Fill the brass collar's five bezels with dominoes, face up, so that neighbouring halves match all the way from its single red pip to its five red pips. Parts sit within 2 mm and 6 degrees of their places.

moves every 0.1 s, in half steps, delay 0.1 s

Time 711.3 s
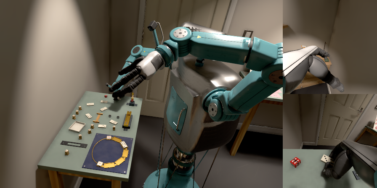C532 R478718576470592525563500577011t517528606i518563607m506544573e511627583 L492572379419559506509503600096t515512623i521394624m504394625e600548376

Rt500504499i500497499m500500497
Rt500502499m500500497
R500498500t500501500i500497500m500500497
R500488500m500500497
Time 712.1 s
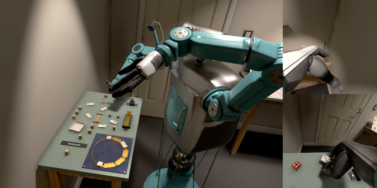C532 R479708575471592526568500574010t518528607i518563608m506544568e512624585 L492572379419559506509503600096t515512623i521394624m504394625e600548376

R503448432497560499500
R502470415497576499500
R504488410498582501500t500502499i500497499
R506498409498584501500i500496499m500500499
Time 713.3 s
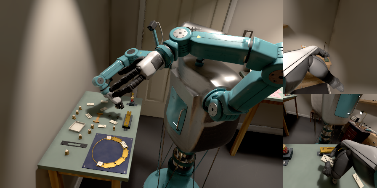C532 R484700521526593526562505422010t518529607i518563609m506545565e501629569 L492572379419559506509503600096t515512623i521394624m504394625e600548376

R509502415499586503500e518502529
R507502415499586503500
R507502415499586503500
R509502416502584504500
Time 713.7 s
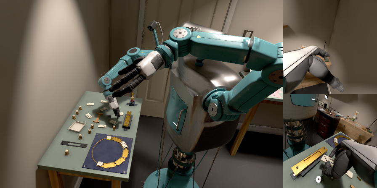C532 R486701502535594508505506400010t518529607i518563609m506545565e505629575 L492572379419559506509503600096t515512623i521394624m504394625e600548376

R510502418502580504500e500478506
R508500428499570503500e490470496
R508500441498558501500e487478488
R509500449500552500500e491502489
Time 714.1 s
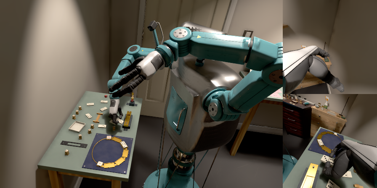C532 R488701487533594492456508411010t518529607i518563609m506545565e504624574 L492572379419559506509503600096t515512623i521394624m504394625e600548376

R511500446500552500500e499536487
R510500440500556500500e506570483
R508500434501562502500t499501499i501495497e504580468
R508500428501572502500e494580442
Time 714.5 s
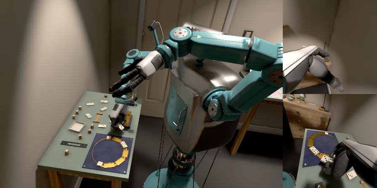C532 R490701472526594479421509440010t518529607i518563608m506545565e504636570 L492572379419559506509503600096t515512623i521394624m504394625e600548376

R508500419501580502500
R510500412503584501500
R513498409502586499500
R513500410502586499500e501558338
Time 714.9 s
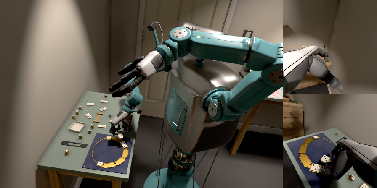C532 R492701455513594469401509488011t518528607i518563608m506545565e501652546 L492572379419559506509503600096t515512623i521394624m504394625e600548376

R513502410502586499500e513538329
R515504410502584499500e532530328
R517510413504580498500e545518335
R516524427504566498500e544502364
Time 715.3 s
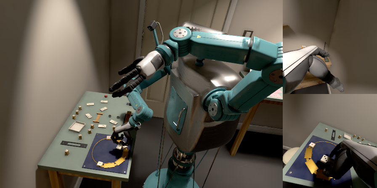C532 R494702435492595468416511552011t518528607i518563608m506545565e507659512 L492572379419559506509503600096t515512623i521394624m504394625e600548376

R511542446502550499500e544500400
R505546470500530500500e536506445
R502540488500512500500
R501528497t499502498
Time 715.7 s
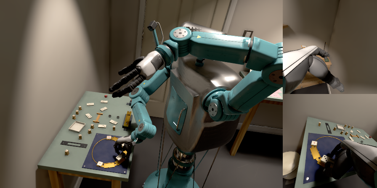C532 R495711429487595471427511567011t518528607i518563608m506545565e515660498 L492572379419559506509503600096t515512623i521394624m504394625e600548376

R500516500t499501499i501497499
Rm500499502
R500502500
Ri500497499m500499502
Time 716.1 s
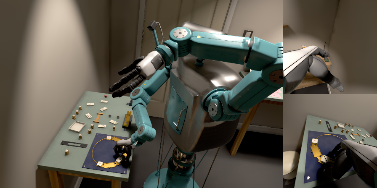C532 R495712429487595471427511567010t517528607i518563608m506544566e516660498 L492572379419559506509503600096t515512623i521394624m504394625e600548376

hold
R500500500498500501500
R500504500488502507500
R498510501475504512500
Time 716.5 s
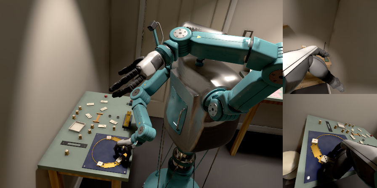C532 R495713429484592465427512567010t517528607i518563608m506544567e516661499 L492572379419559506509503600096t515512623i521394624m504394625e600548376

R498510501477504512500
R498508501
R500508500
R500510500
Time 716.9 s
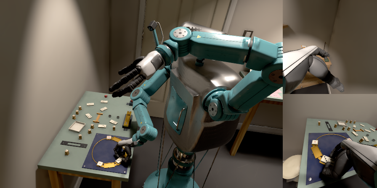C532 R494715429480589458427515567010t517528607i518563608m506544567e516664503 L492572379419559506509503600096t515512623i521394624m504394625e600548376

R500508500501500502500
hold
R498502501500500504500
R496502500500500506500
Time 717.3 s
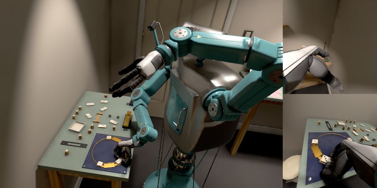C532 R494715429478588459427513567010t517528607i518563608m506544567e516664503 L492572379419559506509503600096t515512623i521394624m504394625e600548376

R496504500500500511500
R500504500500500515500
R503504501502500514500e514510497
R503504501502500510500
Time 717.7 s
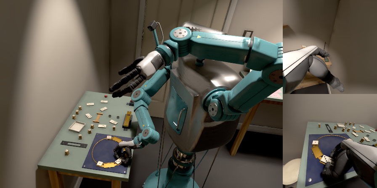C532 R494716429470586459426506567010t517528607i518563608m506544567e518665502 L492572379419559506509503600096t515512623i521394624m504394625e600548376

R502504499500500506500
hold
Rt500502498m500500501
hold
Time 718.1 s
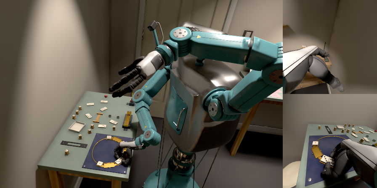C532 R494716429467585459426504567010t517528607i518563608m506544568e519666502 L492572379419559506509503600096t515512623i521394624m504394625e600548376

Rm500500499
R500500500t500501500i500499500m500500499e506508504
Rt500499500i500501500e510512504
Rt500498500
R500498500t500497500i500502500e508508503
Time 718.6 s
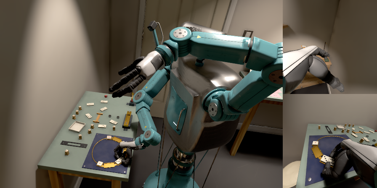C532 R494716429468585459426504567012t518527607i518564608m506544567e520667502 L492572379419559506509503600096t515512623i521394624m504394625e600548376

Rt499497500i499503500e508508503
R501498502t499495500i499507500m500500504
R504490505t499497500m500500505
R507480512m500500506
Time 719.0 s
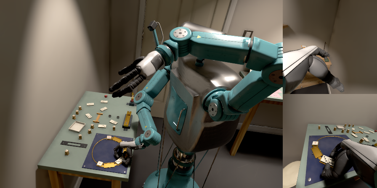C532 R494715429468585459426504567019t517523607i517570608m506543570e521669503 L492572379419559506509503600096t515512623i521394624m504394625e600548376

R504470531500502500500
R496466553502506499500
R478474578502510499500m500500501e473500561
R459488596502514499500e469498577
